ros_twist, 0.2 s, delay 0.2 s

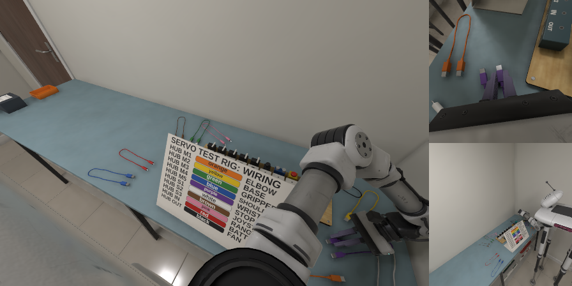R 570 -257 20, -34 62 -71, 87 49 2, 13. Base. Camera 243 36 643, 63 31 -71, 44 -90 0

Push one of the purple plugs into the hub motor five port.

twist: {linear: {x: 0.004, y: -0.012, z: 0.148}, angular: {x: -0.22, y: -0.11, z: -0.03}}
gripper: {position: 0.000}
cmd_vel: {linear: {x: 0.000, y: 0.000}, angular: {z: 0.00}}
